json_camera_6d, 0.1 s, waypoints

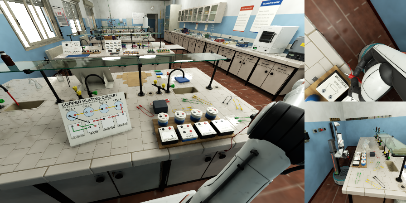R 583 133 662, -35 21 91, 27 96 -12, 0, tips 25 53 155, 26 78 157, 9 64 89, -14 61 79, -31 59 72. Base. Camera 1599, 0 -81 -58
{"arm": {"position": [0.583, 0.133, 0.662], "rotation": [0.899, -0.204, 0.388, 0.269, 0.955, -0.122], "gripper": 0.000, "thumb": [0.025, 0.053, 0.155], "index": [0.026, 0.078, 0.157], "middle": [0.009, 0.064, 0.089], "ring": [-0.014, 0.061, 0.079], "little": [-0.031, 0.059, 0.072]}, "base": [0.000, 0.000, 0.000]}

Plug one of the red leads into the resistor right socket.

{"arm": {"position": [0.578, 0.126, 0.684], "rotation": [0.947, 0.157, 0.281, -0.145, 0.987, -0.064], "gripper": 0.000, "thumb": [0.026, 0.062, 0.150], "index": [0.027, 0.071, 0.153], "middle": [0.009, 0.064, 0.089], "ring": [-0.015, 0.062, 0.079], "little": [-0.030, 0.059, 0.072]}, "base": [0.000, 0.000, 0.000]}
